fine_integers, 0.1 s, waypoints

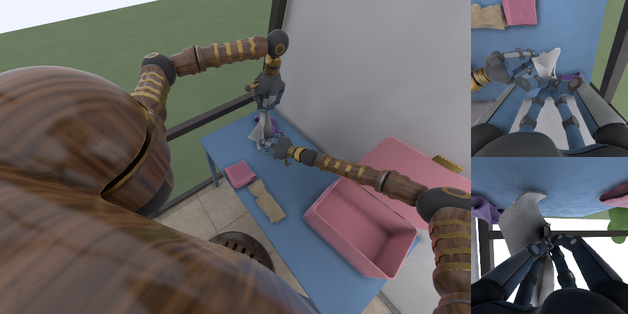R 661 247 909, 15 89 -42, -64 41 64, 0, tips 0 -9 183, 16 3 182, 2 11 184, -13 -3 181. L 704 294 1110, 0 0 -100, -34 94 0, 7, tips 0 14 179, 17 -1 180, 0 -13 179, -14 -1 180. Base. Head 35 58. Camera 95 42 1683, 43 30 -85, 57 -82 0
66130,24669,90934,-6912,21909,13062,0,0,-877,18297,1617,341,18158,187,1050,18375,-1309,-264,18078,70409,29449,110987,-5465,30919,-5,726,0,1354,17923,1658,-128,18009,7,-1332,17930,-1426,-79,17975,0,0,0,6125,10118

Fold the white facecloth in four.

66149,24719,91020,-6914,21913,13057,0,0,598,17513,-146,-40,17158,-3,-862,17284,258,27,17172,70417,29433,110998,-5456,30924,-5,0,0,430,17423,136,-7,17169,-2,-89,17223,16,-37,17179,18,0,-2,6107,10119
